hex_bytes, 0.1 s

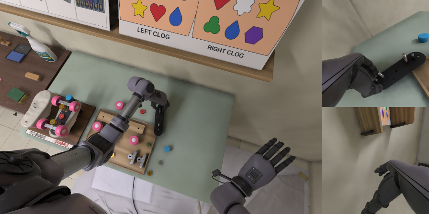R 369 570 44, 82 44 37, 18 -80 57, 96, tips 15 -12 123, 26 105 124, 5 106 125, -16 106 122, -40 102 103. L -7 833 314, -2 99 -10, -100 -1 7, 25, tips 15 -27 124, 22 -67 126, 5 -67 125, -11 -40 66, -27 -38 60. Base. Head 33 69. Camera 869, 0 93 36, 100 0 0

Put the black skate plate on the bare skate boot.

80080080080080080000080080080080080080080080080080080080080080080080180281B800800800D577F489682780B7D481A8007D481980080080D80080080D800800800800800
